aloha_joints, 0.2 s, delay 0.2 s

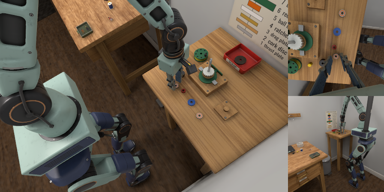R joints -6 34 -12 121 15 27 51, 437 -31 855, -1 0 -100, -93 -37 1, 32. Torso joints 380. Base. Camera 246 -355 1479, 8 48 -87, 85 -49 -19
[-0.111, 0.597, -0.216, 2.106, 0.262, 0.471, 0.887, 0.23, 0.380, 0.000, 0.000, 0.000]

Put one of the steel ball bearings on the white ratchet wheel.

[-0.100, 0.624, -0.204, 2.104, 0.272, 0.444, 0.877, 0.23, 0.380, 0.000, 0.000, 0.000]
